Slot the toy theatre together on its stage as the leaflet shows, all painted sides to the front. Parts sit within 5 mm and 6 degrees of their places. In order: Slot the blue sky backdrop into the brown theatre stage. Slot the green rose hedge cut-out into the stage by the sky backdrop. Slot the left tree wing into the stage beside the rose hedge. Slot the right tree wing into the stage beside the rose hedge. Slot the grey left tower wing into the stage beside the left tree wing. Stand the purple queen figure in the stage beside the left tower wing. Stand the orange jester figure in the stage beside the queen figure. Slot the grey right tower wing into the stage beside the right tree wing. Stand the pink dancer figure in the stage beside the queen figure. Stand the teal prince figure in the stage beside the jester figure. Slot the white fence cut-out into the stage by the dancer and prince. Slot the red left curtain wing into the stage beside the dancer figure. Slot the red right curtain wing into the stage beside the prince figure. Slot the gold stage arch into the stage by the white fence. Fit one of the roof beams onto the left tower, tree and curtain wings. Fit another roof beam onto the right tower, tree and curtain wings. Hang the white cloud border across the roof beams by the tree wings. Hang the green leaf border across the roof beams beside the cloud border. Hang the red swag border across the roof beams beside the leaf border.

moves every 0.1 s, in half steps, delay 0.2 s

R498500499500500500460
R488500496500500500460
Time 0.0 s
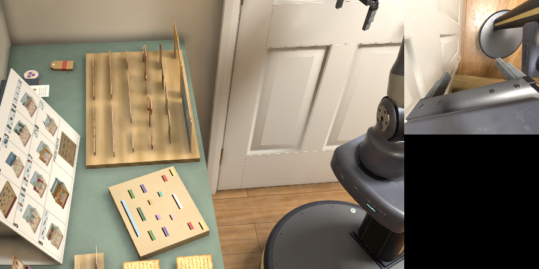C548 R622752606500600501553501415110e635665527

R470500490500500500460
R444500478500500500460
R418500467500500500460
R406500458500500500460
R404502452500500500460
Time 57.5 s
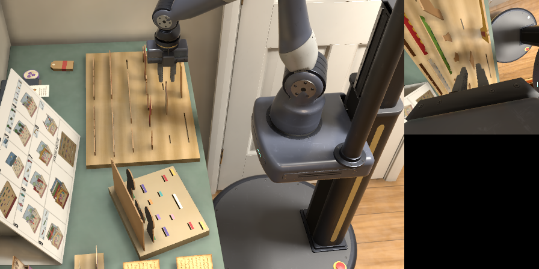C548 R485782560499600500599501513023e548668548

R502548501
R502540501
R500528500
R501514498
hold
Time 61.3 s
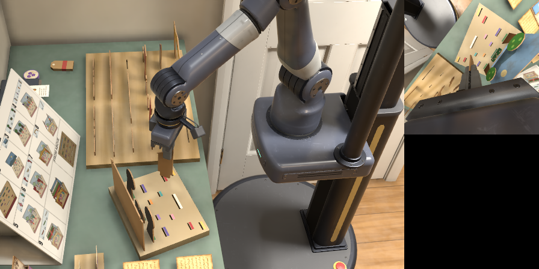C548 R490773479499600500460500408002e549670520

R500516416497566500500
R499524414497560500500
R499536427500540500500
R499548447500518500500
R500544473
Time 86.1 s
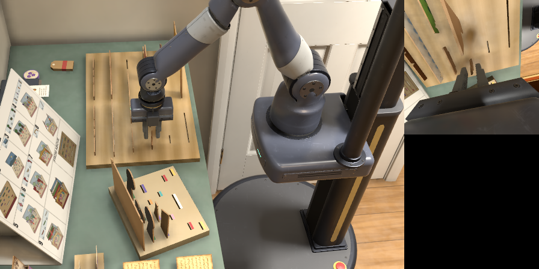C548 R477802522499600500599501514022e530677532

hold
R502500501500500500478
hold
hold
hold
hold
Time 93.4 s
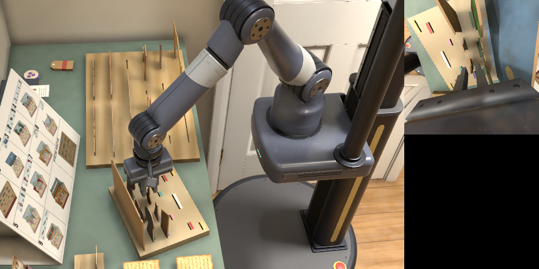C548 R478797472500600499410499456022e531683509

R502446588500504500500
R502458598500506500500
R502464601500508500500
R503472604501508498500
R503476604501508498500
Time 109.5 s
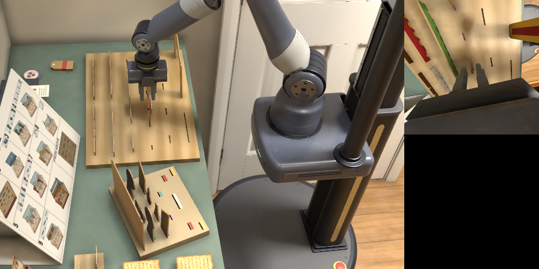C548 R471802561499600500599500514023e526680551

hold
R501498498500500500478
hold
R502500501
hold
hold
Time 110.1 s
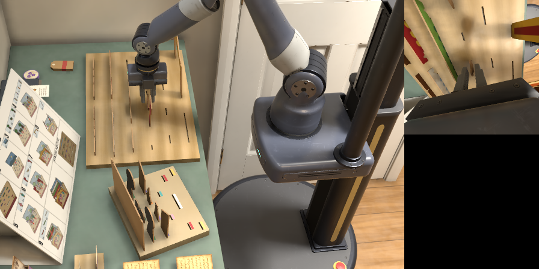C548 R471804561499600500599501514013e525681551

hold
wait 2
R500486500
R503470500
R516452492500502500500
R533442482500508500500
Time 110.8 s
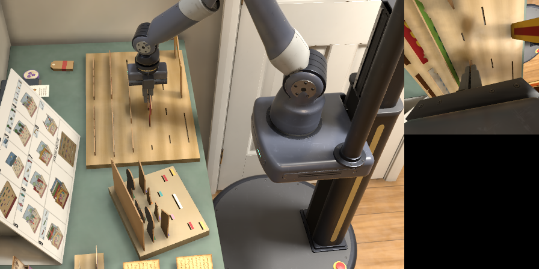C548 R471802561500600500599500514003e527679551

R549444464500526500500
R558458448498546499500
R551470438498558499500
R540478432500564500500
R530484425500568500500
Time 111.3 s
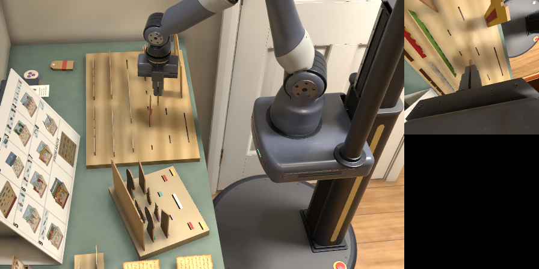C548 R482789552499600500599501489003e543670545

R523488425498568499500
R516490425498568499500
R510490423500570500500
R505492422500570500500
R503494422497568500500
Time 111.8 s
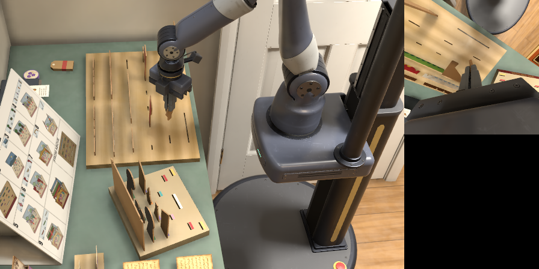C548 R489785532499600500573501432003e549667537

R501496421497568500500
R499496424500568500500
R498496422500570500500
R500498423499570502500
R499500424497568500500
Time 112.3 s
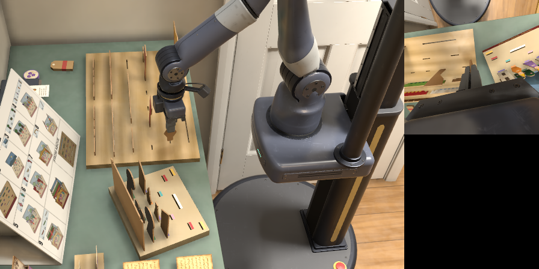C548 R490784512500600501524501403003e549668531

R498500422497568500500
R500500423500568500500
R501502424500568500500
R501506424499568502500
R504508424497568500500
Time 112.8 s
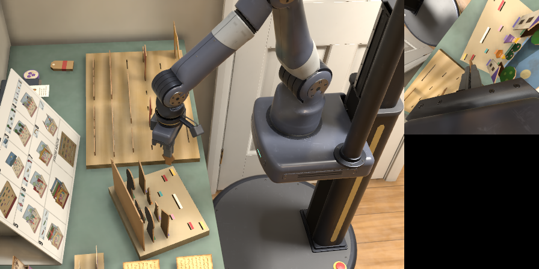C548 R490784490500600500460500408003e546671522

R508514419497568500500
R511524418499562502500
R512538430500540500500
R512548450498518499500
R507546473
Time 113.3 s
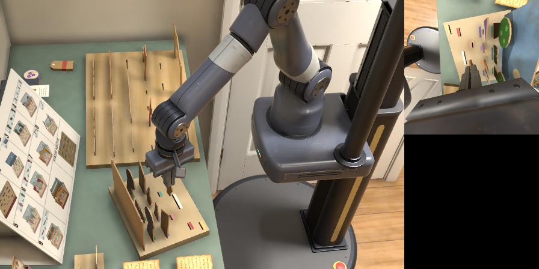C548 R491788468499600500414499449003e542676510

R503534492
R500518503499500502500
hold
hold
hold
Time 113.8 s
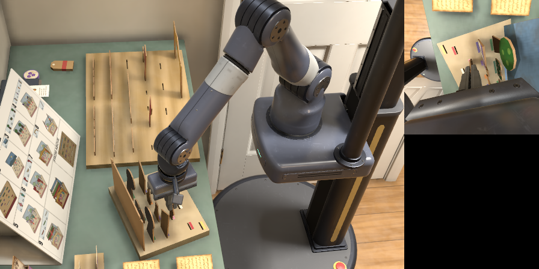C548 R493798461499600500410499456003e538682503

hold
hold
R500498503
hold
hold
R500498503
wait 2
R502500504500500500505
R502502504
R500506503
R502510501
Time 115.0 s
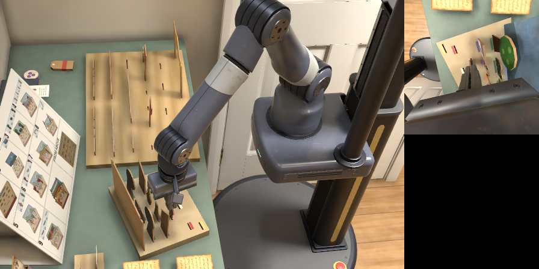C548 R493798461499600500410499456003e538681503

R502512501
R502514501
R500516503
R500512503
R500506503
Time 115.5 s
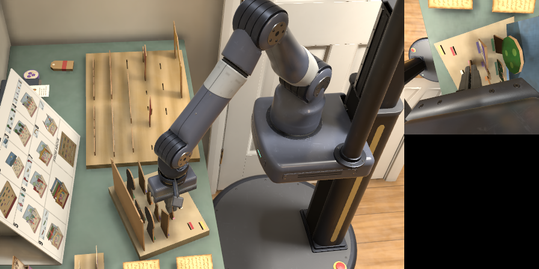C548 R493802461499600500410499456003e537683502

hold
hold
hold
R500498503500498500513
R500496503
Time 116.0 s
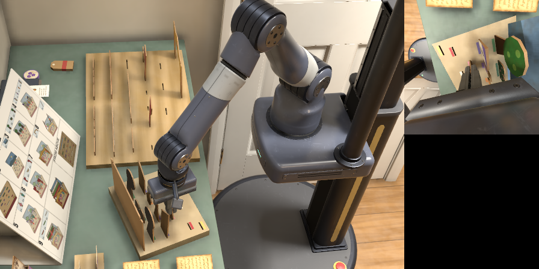C548 R493803461499600499410499456003e536684501

hold
R502492501
R502478504
R500462510500500500506
R495450534500502500500
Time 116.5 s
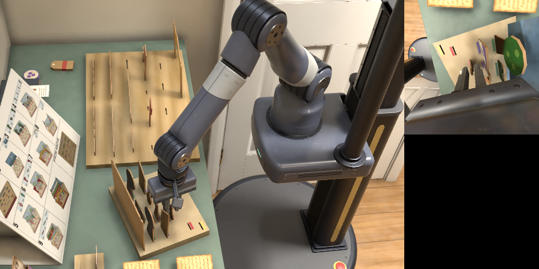C548 R493802461499600500411499455016e537683502

R489442562
R486448587500502500500
R485460598500504500500
R484470605500506500500
R483474607500508500500
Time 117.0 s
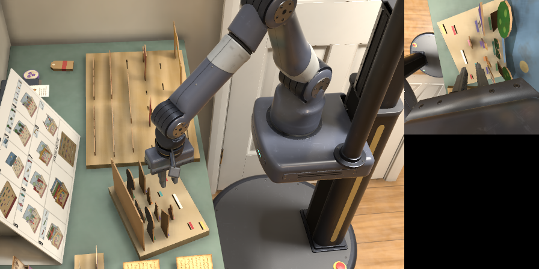C548 R490789476499600499410499457022e542676512

R482478609500508500500
R483482607503506500500
R484484610503506500500
R482486609500508500500
R482490609500508500500
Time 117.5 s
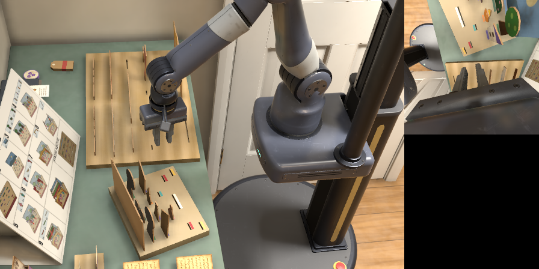C548 R485783505500600499407499462022e545670527

R482490609502508501500
R483490607502508501500
R484492610503506500500
R484494610501506498500
R480494607500508500500
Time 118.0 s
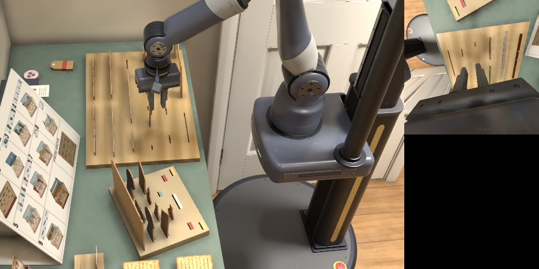C548 R480780535499600499405499470022e546669538

R479494609502508501500
R481496610502508501500
R482498609500508500500
R482498609501506498500
R480500607503506500500
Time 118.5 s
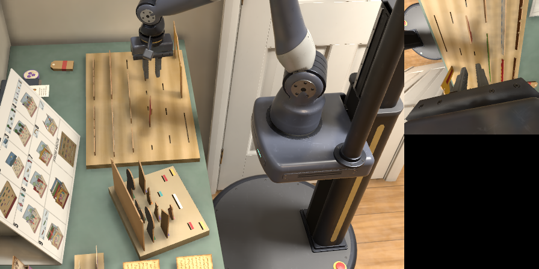C548 R473779567499600499403499477022e541671551

R480502605502508501500
R480506607502508501500
R482510606500508500500
R480516605500506500500
R481524603502504501500
